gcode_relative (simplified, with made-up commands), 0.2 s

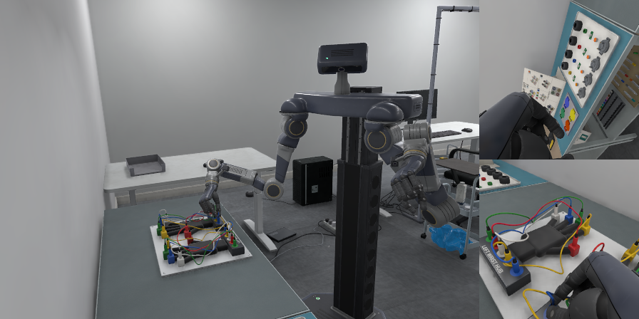R 428 -344 840, -9 50 -86, 98 18 0, 0, tips 15 38 125, 17 54 126, 7 44 73, -10 40 66, -21 39 59. L 321 447 1075, 20 61 -77, -95 31 0, 11, tips 15 -28 124, 15 -66 126, 6 -43 74, -10 -40 66, -22 -39 60. Base. Camera 1229 828 1451, -61 -76 -25, -77 63 -4

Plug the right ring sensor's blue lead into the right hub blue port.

T1 G91 G1 X-1.1 Y-0.1 Z-2.9
T1 M100 (thumb) 1.0 9.7 -5.2
T1 M100 (index) 1.4 -9.7 -5.2
T1 M100 (middle) 0.0 0.1 -1.2
T1 M100 (ring) 0.0 0.0 -1.0
T1 M100 (little) 1.0 -1.0 -1.0
T2 G91 G1 X0.0 Y0.0 Z0.0 A0.0 B0.0 C0.0 S11.3
